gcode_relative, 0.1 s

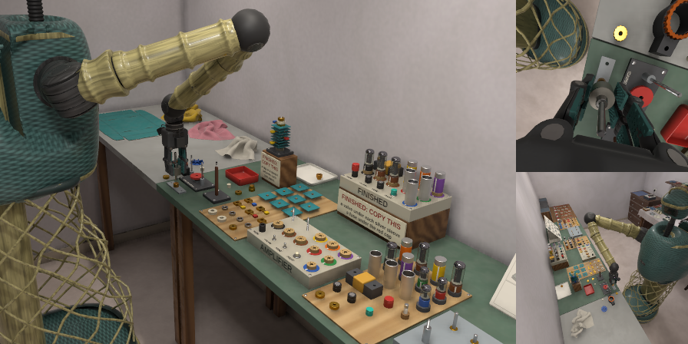R 449 -69 80, -1 0 -100, 100 0 -1, 35. Base. Camera -321 -1737 819, 52 77 -38, 83 -55 2

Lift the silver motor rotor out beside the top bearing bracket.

G91 G1 X-0.5 Y0.2 Z-0.9 A0.0 B0.0 C0.0 S24.5
